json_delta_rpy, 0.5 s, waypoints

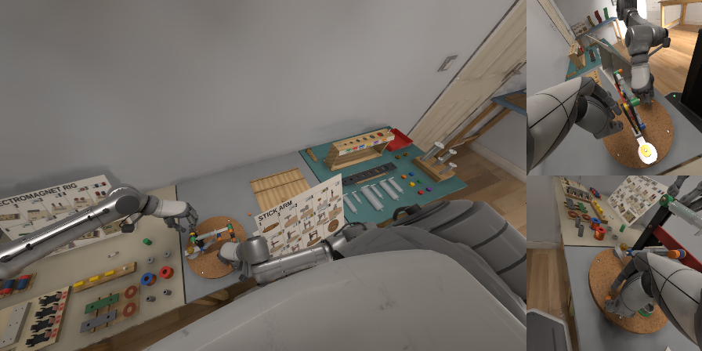R 325 34 51, -12 13 -98, 73 68 0, 12, tips 15 31 135, 16 71 136, 7 47 80, -11 44 71. L 467 130 214, -21 1 -98, 6 100 0, 11, tips 16 -37 134, 25 -64 136, 7 -64 135, -11 -65 131. Base. Head -24 52. Camera 123 -29 856, 56 -25 -79, -41 -91 0

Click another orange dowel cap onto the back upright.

{"right": {"position": {"x": 1.3, "y": -1.4, "z": -19.4}, "rotation": {"roll": -0.6, "pitch": -1.1, "yaw": 3.5}, "thumb": {"thumb_x": 0.3, "thumb_y": 0.1, "thumb_z": 0.0}, "index": {"index_x": -0.1, "index_y": -0.3, "index_z": 0.0}, "middle": {"middle_x": -0.1, "middle_y": 0.1, "middle_z": 0.1}, "ring": {"ring_x": 0.0, "ring_y": 0.0, "ring_z": 0.1}}, "left": {"position": {"x": 0.1, "y": -0.1, "z": -0.1}, "grip": 0.11, "thumb": {"thumb_x": 0.4, "thumb_y": 0.1, "thumb_z": 0.0}, "index": {"index_x": 0.0, "index_y": 0.1, "index_z": 0.0}, "middle": {"middle_x": 0.3, "middle_y": -0.1, "middle_z": -0.3}, "ring": {"ring_x": 0.0, "ring_y": -0.4, "ring_z": 0.0}}, "base": {"forward": 0.1, "left": -0.1, "turn_left": 0.0}}
